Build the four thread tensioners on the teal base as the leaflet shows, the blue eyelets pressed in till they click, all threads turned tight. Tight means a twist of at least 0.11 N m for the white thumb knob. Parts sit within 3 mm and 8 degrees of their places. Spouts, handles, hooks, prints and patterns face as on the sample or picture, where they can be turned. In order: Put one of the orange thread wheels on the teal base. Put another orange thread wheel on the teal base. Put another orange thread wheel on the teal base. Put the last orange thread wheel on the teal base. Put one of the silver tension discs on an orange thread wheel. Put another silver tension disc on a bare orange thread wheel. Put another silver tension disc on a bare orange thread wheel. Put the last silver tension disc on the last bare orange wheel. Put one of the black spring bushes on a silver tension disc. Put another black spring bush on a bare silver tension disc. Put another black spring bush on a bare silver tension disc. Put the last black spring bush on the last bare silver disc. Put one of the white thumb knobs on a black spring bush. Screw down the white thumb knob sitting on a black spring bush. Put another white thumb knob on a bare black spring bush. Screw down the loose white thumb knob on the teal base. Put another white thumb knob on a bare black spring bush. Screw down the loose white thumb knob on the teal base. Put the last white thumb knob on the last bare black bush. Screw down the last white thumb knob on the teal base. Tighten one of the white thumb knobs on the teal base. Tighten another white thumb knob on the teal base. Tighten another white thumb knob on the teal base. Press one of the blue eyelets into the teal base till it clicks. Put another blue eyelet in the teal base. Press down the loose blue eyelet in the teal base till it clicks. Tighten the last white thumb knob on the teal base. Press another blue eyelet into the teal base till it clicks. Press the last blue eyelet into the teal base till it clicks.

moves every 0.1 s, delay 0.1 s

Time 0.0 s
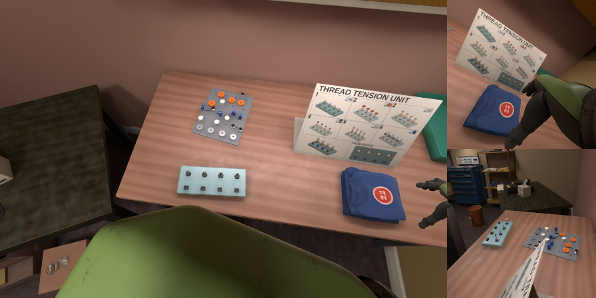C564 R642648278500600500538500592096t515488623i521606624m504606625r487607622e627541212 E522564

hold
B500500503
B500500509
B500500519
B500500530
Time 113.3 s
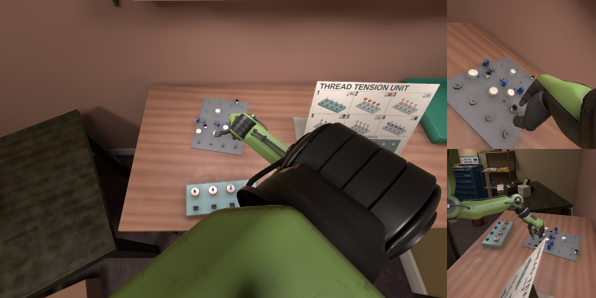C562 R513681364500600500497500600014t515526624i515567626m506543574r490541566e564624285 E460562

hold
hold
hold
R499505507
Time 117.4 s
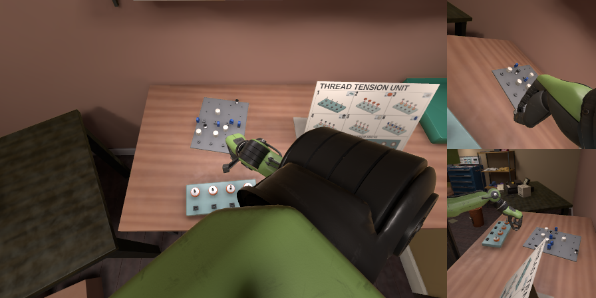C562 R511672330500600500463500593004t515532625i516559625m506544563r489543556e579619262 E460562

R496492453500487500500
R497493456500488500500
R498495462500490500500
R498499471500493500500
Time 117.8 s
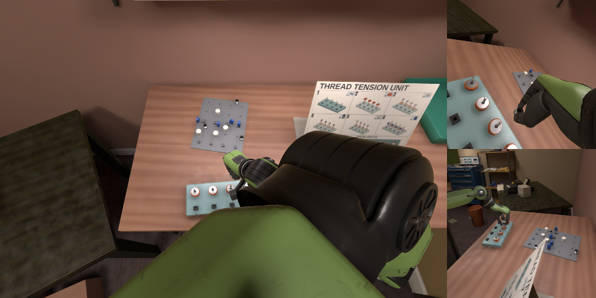C562 R509669312500600500447500585004t515532625i516559625m506544563r489543556e582615247 E460562

R498504482500496500500
R499505491500498500500
R500503496
R500501498
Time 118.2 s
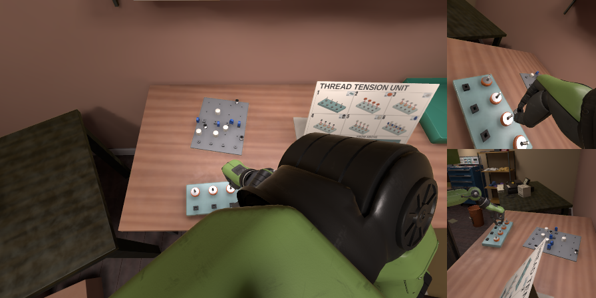C562 R509670307500600500443500582004t515532625i516559625m506544563r489543556e581614241 E460562

hold
hold
R499504501
R499508501
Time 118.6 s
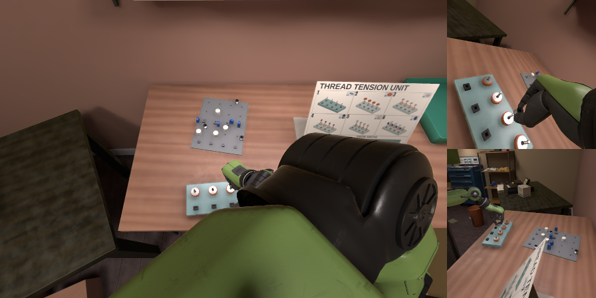C562 R509671307500600500443500582004t515532625i516559625m506544563r489543556e580614241 E460562

R499508501t502512496i501490497m500501500
R500507500
R500506500
R500505500
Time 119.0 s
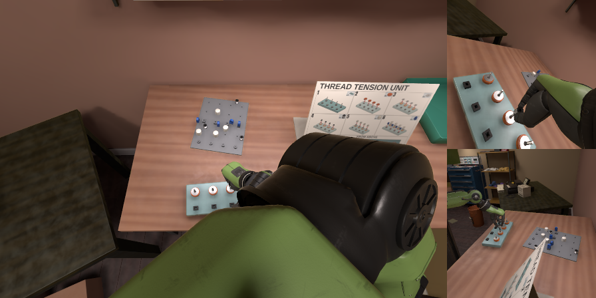C562 R509674307500600500443500582004t516533624i516560626m506545563r489543556e579615241 E460562

R500504500
R500503500i502488496
R500502500
hold
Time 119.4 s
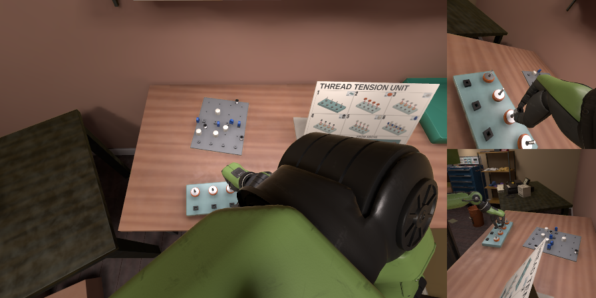C562 R509676307500600500443500582004t516533624i516560626m506545563r489543556e579615240 E460562

hold
hold
R500505500
R500510500500500500500
R500511500
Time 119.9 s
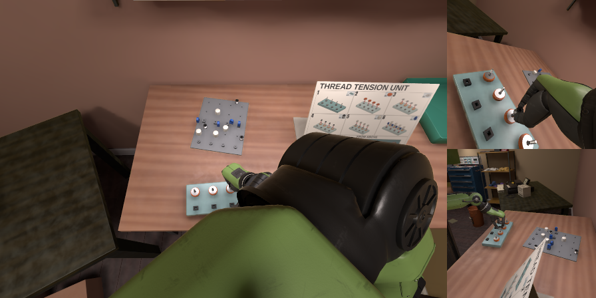C562 R509678307500600500443500582004t516533624i516559626m506545563r489543556e578616240 E460562

R500511500
R500509500
R500505500
R499502500
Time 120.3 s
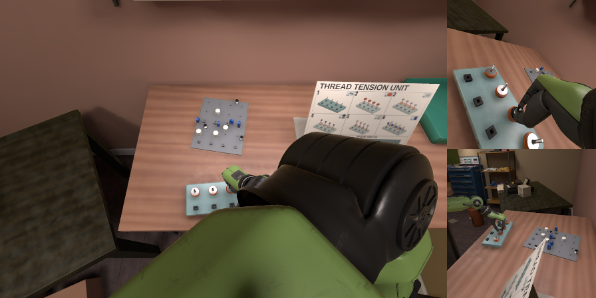C562 R509682307500600500443500582004t516533624i516559626m506545563r489543556e577617240 E460562

hold
Rt500511497
hold
Rt500508498i501491497
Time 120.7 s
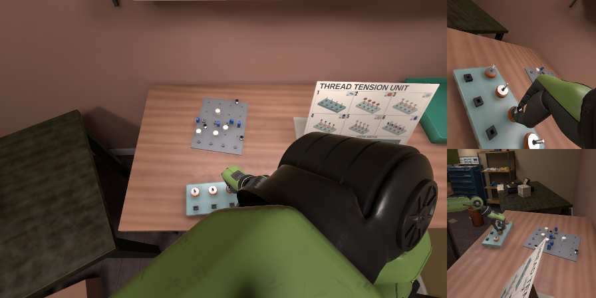C562 R509682307500600500443500582004t516533624i516559625m506545563r489543556e576617239 E460562

Rt500503499i500497499
Rt501500500i500501500
Rt501498500i500502500
Rt501497500i500503500
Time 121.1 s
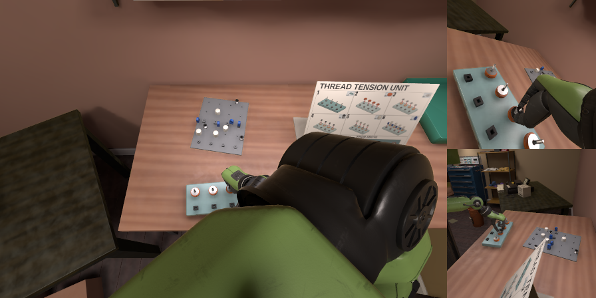C562 R509682307500600500443500582006t516531624i516561626m506545563r489543556e576617240 E460562

R500500500t500496500i499504500
Rt499496500i499506500m500498503r500498504
Rm500499504r500499505
Rm500499508r501499505
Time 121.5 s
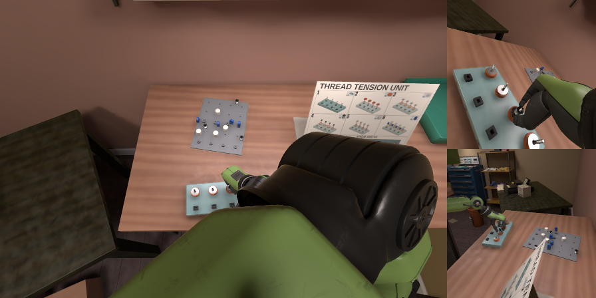C562 R509682307500600500443500582013t516527624i515567626m506543565r489541560e576617239 E460562

Rr501499505
Rm500500503r500499505
Rm500500502
R500499500m500500502
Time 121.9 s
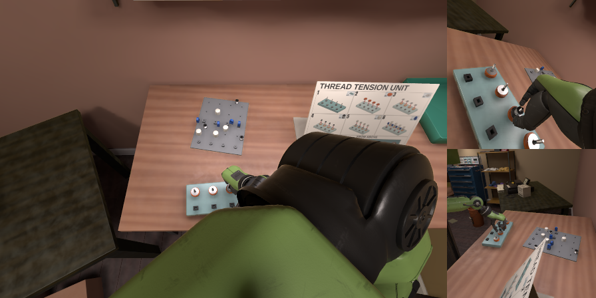C562 R509682307500600500443500582014t515526624i515568626m506543571r490540566e576617239 E460562

R500493500
R499486502m500500502
R495481514500502499500
R489481528501504498500m500501502
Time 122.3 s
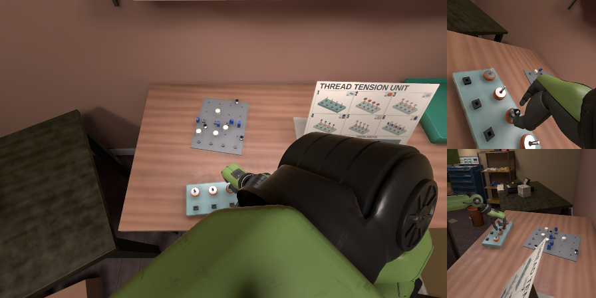C562 R508677310501600500444500583014t515526624i515568626m507543573r490540566e577617243 E460562

R484490540502504498500
R481501547502504497500
R480506550502504497500
R481505550502503497500
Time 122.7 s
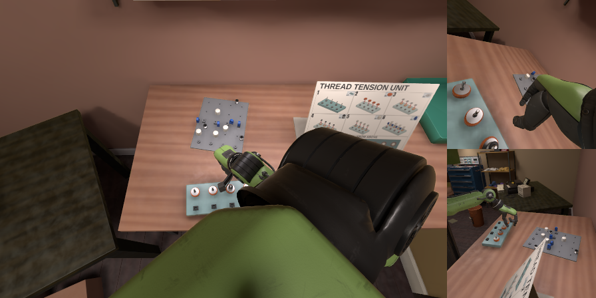C562 R501675326504600502448500586015t515526624i515568626m507544574r490540566e570624253 E460562

R482505549502502497500
R482505549502502497500
R481505550502501497500
R481505550502500497500
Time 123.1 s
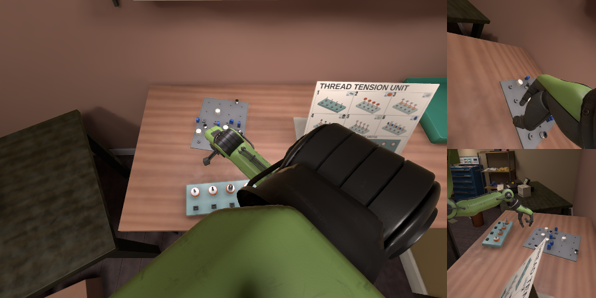C562 R492678350509599505451500587015t515526624i515568626m507544574r490540566e552631275 E460562

R482505550502499497500
R482505548502499497500
R485506542502498498500
R488507534502498498500
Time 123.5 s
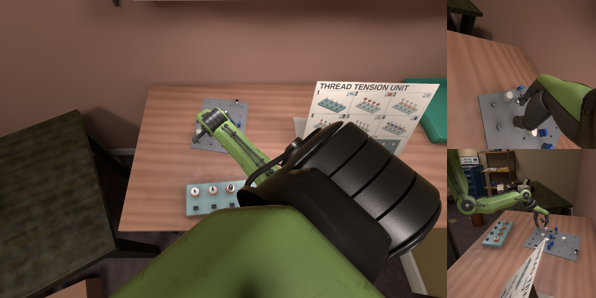C562 R485680369513599507451501587015t515526624i515568626m507544574r490540566e541631287 E460562

R492507522
R496507511501499500500
R499505504
R500501501
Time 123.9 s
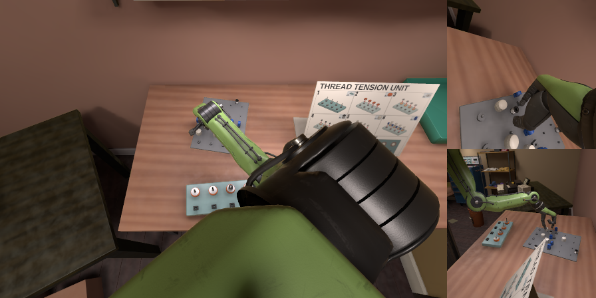C562 R483684377515599509449500586015t515526624i515568626m507544574r490540566e533629295 E460562

hold
hold
R498504505
R496509510
R497512508500499499500
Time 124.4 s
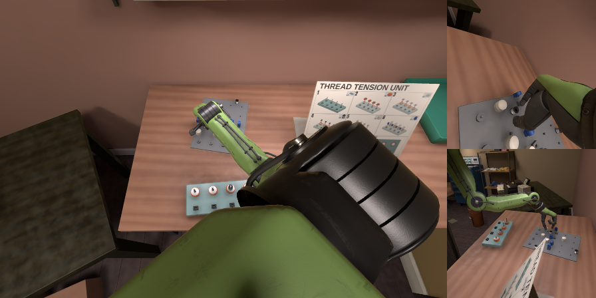C562 R482685379514599509449500586015t515526624i515568626m507544574r490540566e531628297 E460562

R500512503
R502510500
R502507500
R501505500
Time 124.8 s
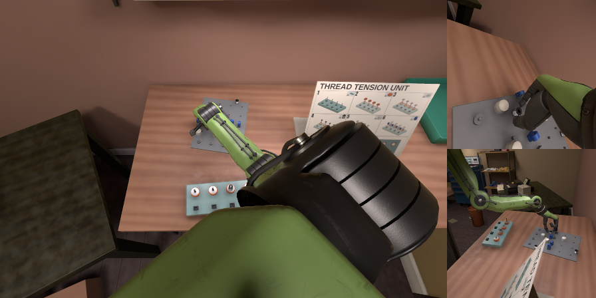C562 R482690380515598509448500585015t515526624i515568626m507544574r490540566e530627298 E460562

R500504501
hold
R500500500
hold
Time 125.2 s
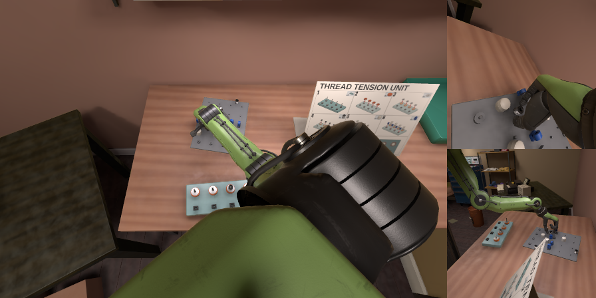C562 R482691381515598509448500585015t515526624i515568626m507544574r490540566e530627298 E460562

hold
Rt500504500i501495500
Rt500505500i501494500
Ri501494500
Rt499504500i500494500
Rt499504500i500494500
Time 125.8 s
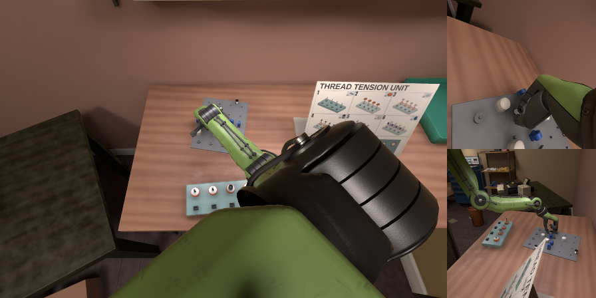C562 R482691381515598509448500585007t515531624i516562626m507544575r490540566e530627298 E460562

Rt500502500
Rt501504499i501495498m500500499
Rt501509497i501492496m500500497r500500497
Rt502512496i502489496
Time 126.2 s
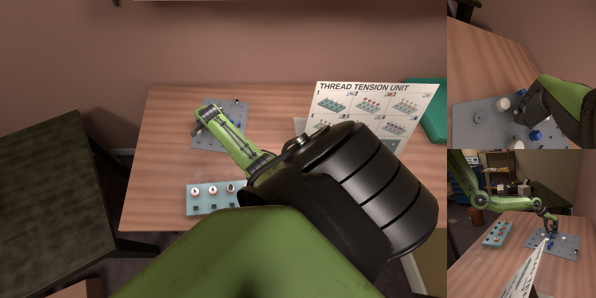C562 R482691381515598509448500585006t515531625i516559626m507544574r490540566e530627298 E460562

Rt501512496m500500497
Rm500500497r500500497
Ri502488496m500500497
R500499500m500500497r500500497
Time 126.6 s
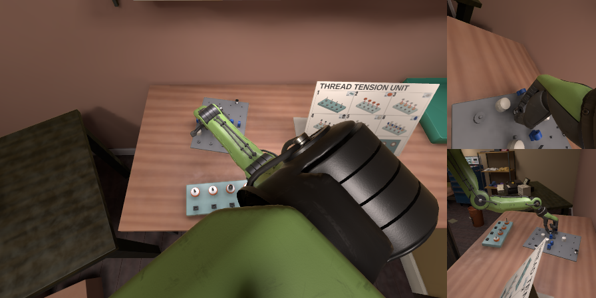C562 R482691381515598509448500585004t515533624i516559626m507544570r490540562e530627298 E460562

R500493500
R501486498500501500500m500500497r500501497
R505477490500502500500
R511472481500502500500m500500497r500501497
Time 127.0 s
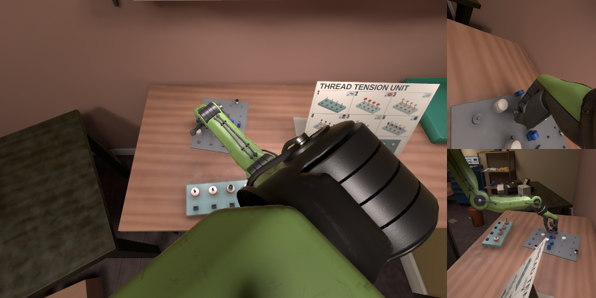C562 R483687380515598509449500586004t515533624i516559626m507544567r490541558e533628296 E460562

R518478470500502500500
R523487462m500500497r500501499
R525492458500500500500
R525493458500499500500
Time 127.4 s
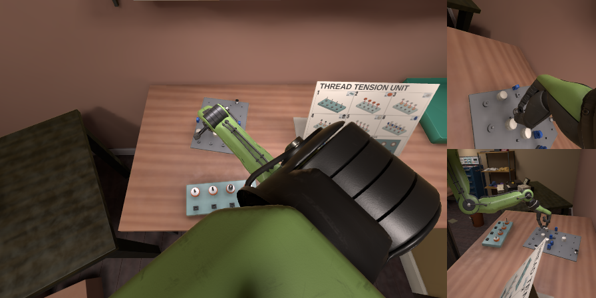C562 R491678366515598509451500587004t515533624i516559626m507544564r490542556e547630284 E460562

R525493458500498500500
R524493458
R525493458499497500500
R525494457499496500500
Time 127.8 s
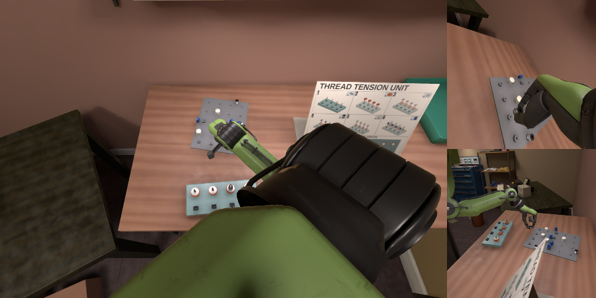C562 R501675350515598509449499586004t515533624i516559626m507544563r490542556e560628275 E460562

R524494457500494500500
R524493457500493500500
R525493458500491499500
R525494458500488499500
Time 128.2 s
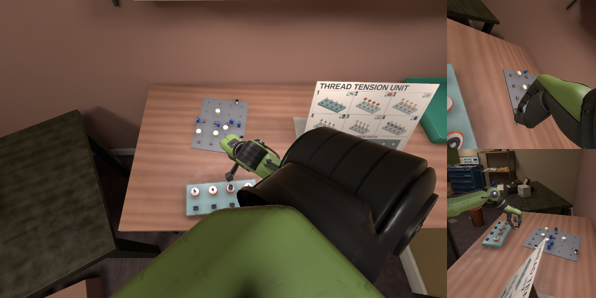C562 R513671329514598511440500580004t515533624i516559626m507544563r490542556e583616261 E460562

R523494460500486500500
R521495464499485500500
R517497470499485500500
R513500478499488500500
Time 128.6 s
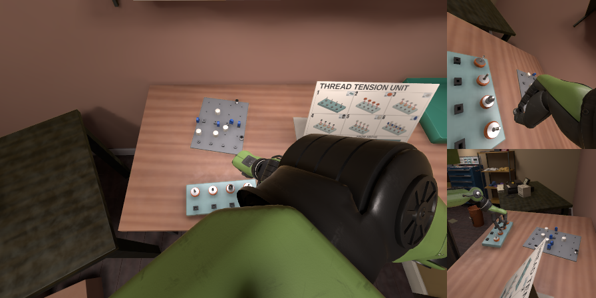C562 R522669313512598513425500566004t515533624i516559626m507544563r490542556e599600258 E460562

R509503486500492500500
R505505492500496500500
hold
R501501499
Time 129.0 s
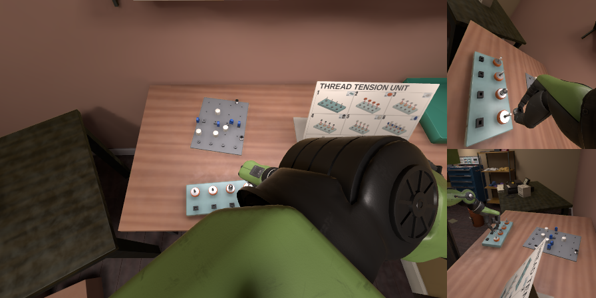C562 R525670308510598514418500557004t515533624i516559626m507544563r490542556e602595258 E460562

hold
hold
R500504501500501500500
R499507501500503500500
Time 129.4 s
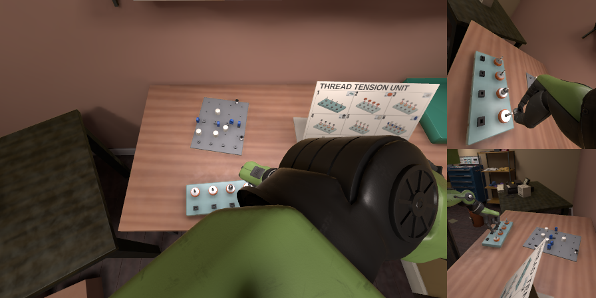C562 R525671308510598514418500558004t515533624i516559626m507544563r490542556e602596257 E460562

R499508501500503500500
R499507501500502500500
R500506501
R500505500500501500500
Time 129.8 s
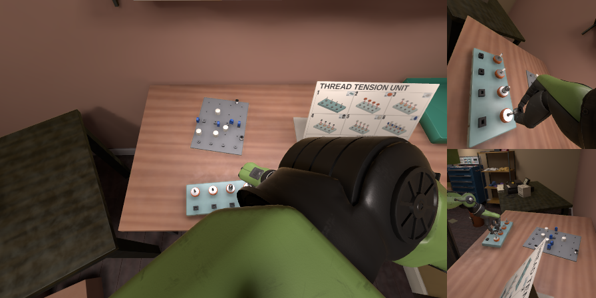C562 R525674308510598514420500561004t515533624i516559626m507544563r490542556e599599254 E460562

R500504500
R500503500500501500500
Rt502510497m500501500r500501499
hold
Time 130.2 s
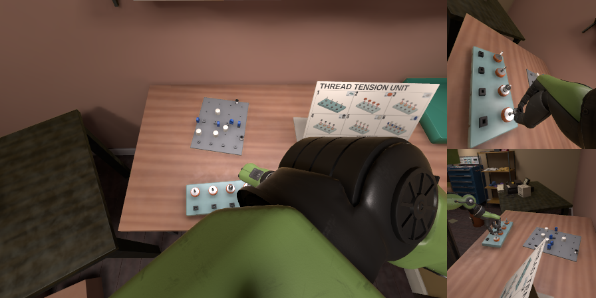C562 R525675308511598514421500562004t515533624i516559626m507544563r490543556e598600253 E460562

hold
R500505500500501500500
R499510500
R499512499500502500500
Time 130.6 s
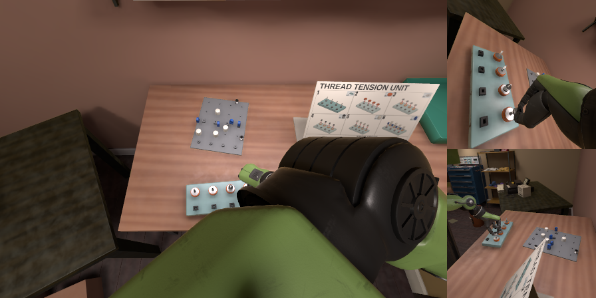C562 R525678308511598514422500562005t516532624i516559625m507545563r490543555e597602251 E460562

R500512500
R500509500500501500500
R500505500
R500502500
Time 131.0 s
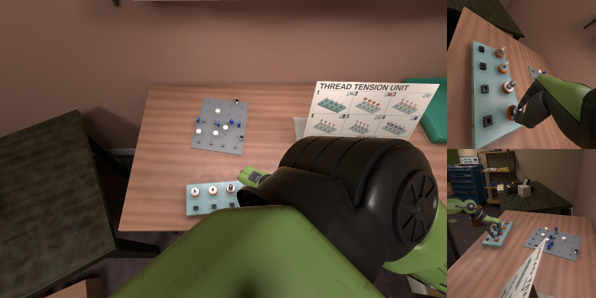C562 R525681308511598513423500564005t516532624i516559625m507545563r490543555e594604249 E460562

hold
hold
Rt500505499i500494499
Rt501500500i500499500
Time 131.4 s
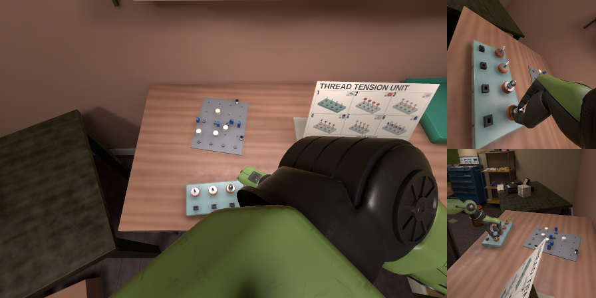C562 R525682308511598513423500564005t516532624i516559626m507545563r490543555e594604249 E460562

Rt500498500i500501500
Rt500497500i500503500
Rt500497500i500504500
Rt500496500i500506500m500500502r500499502
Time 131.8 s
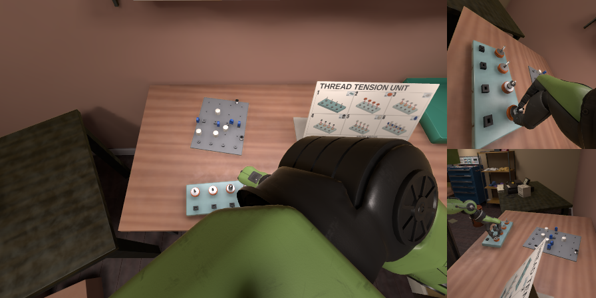C562 R525682308511598513423500564010t516529624i516562626m507545563r490543555e594604249 E460562

Rt499498500m500498506r500499505
Rm500499504r500499505
Rm499499507r500499505
Rr500499505
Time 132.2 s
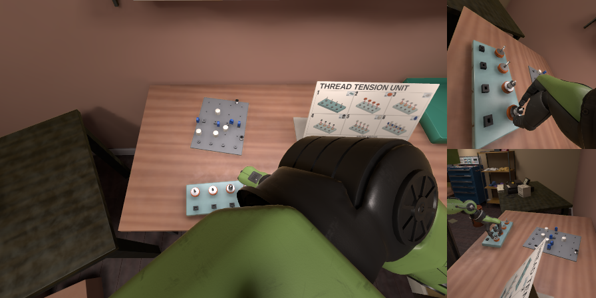C562 R525682308511598513423500564013t515527624i516567626m507544568r490542561e594604249 E460562

Rt500499500i499500499m500500505r500499504
Rm500500502r500499503
R500496500m500500502
R500490500500499500500
